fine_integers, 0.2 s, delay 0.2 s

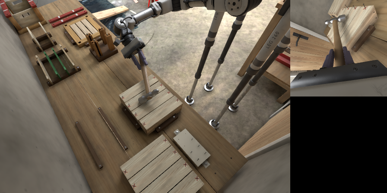R 650 -149 112, 9 89 -44, 72 -37 -59, 29. Base. Camera 932 329 686, -27 -47 -84, -81 59 -7
64956,-14892,11212,-19392,-7596,-5876,2875,0,0,0

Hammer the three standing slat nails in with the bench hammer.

65112,-15208,10115,-19946,-10465,-7601,0,6,-15,-1
